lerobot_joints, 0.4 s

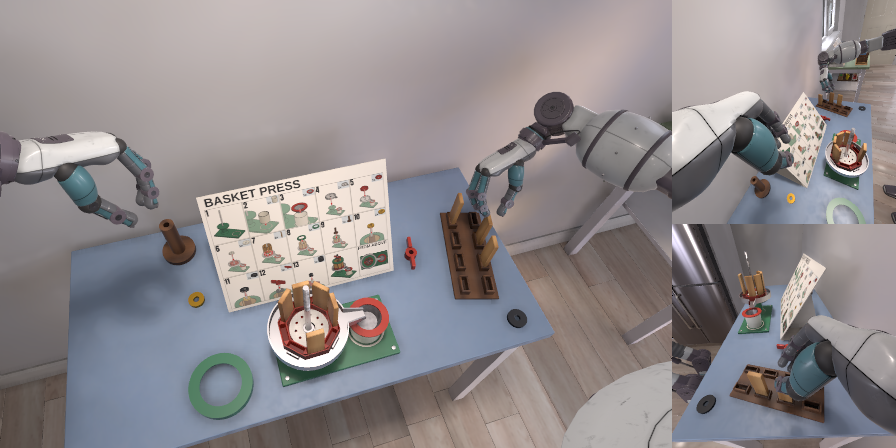R joints 82 68 -63 82 128 -83 -45, 614 -423 152, -50 27 -82, 47 88 0, 18, tips 21 39 153, 29 77 154, 6 77 154. L joints 126 58 -84 81 131 -79 -28, 737 294 463, -26 -24 -94, -50 86 -8, 16, tips 22 -40 153, 30 -76 155, 6 -76 154. Torso joints 443. Base. Camera 248 231 1018, 48 -28 -83, -48 -88 3
{"right_j1.pos": 82.3, "right_j2.pos": 68.4, "right_j3.pos": -62.8, "right_j4.pos": 82.0, "right_j5.pos": 128.2, "right_j6.pos": -83.5, "right_j7.pos": -44.8, "right_grip.pos": 15, "right_thumb_x.pos": 21.4, "right_thumb_y.pos": 38.8, "right_thumb_z.pos": 152.8, "right_index_x.pos": 29.4, "right_index_y.pos": 77.4, "right_index_z.pos": 154.3, "right_middle_x.pos": 5.5, "right_middle_y.pos": 77.2, "right_middle_z.pos": 154.4, "left_j1.pos": 126.5, "left_j2.pos": 57.9, "left_j3.pos": -83.6, "left_j4.pos": 81.4, "left_j5.pos": 131.1, "left_j6.pos": -79.5, "left_j7.pos": -27.7, "left_grip.pos": 14, "left_thumb_x.pos": 21.7, "left_thumb_y.pos": -39.8, "left_thumb_z.pos": 153.3, "left_index_x.pos": 30.2, "left_index_y.pos": -76.4, "left_index_z.pos": 154.5, "left_middle_x.pos": 6.2, "left_middle_y.pos": -76.4, "left_middle_z.pos": 154.3, "t1.pos": 443.2, "forward.pos": 0.0, "left.pos": 0.0, "turn_left.pos": 0.0}

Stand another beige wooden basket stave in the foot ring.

{"right_j1.pos": 80.9, "right_j2.pos": 67.4, "right_j3.pos": -63.0, "right_j4.pos": 80.9, "right_j5.pos": 127.5, "right_j6.pos": -82.8, "right_j7.pos": -45.9, "right_grip.pos": 15, "right_thumb_x.pos": 21.6, "right_thumb_y.pos": 38.8, "right_thumb_z.pos": 152.9, "right_index_x.pos": 29.3, "right_index_y.pos": 77.4, "right_index_z.pos": 154.2, "right_middle_x.pos": 5.5, "right_middle_y.pos": 77.2, "right_middle_z.pos": 154.4, "left_j1.pos": 126.5, "left_j2.pos": 57.9, "left_j3.pos": -83.6, "left_j4.pos": 81.4, "left_j5.pos": 131.1, "left_j6.pos": -79.5, "left_j7.pos": -27.7, "left_grip.pos": 14, "left_thumb_x.pos": 21.8, "left_thumb_y.pos": -39.6, "left_thumb_z.pos": 153.4, "left_index_x.pos": 30.2, "left_index_y.pos": -77.2, "left_index_z.pos": 154.6, "left_middle_x.pos": 6.3, "left_middle_y.pos": -76.8, "left_middle_z.pos": 154.3, "t1.pos": 443.1, "forward.pos": 0.0, "left.pos": 0.0, "turn_left.pos": 0.0}
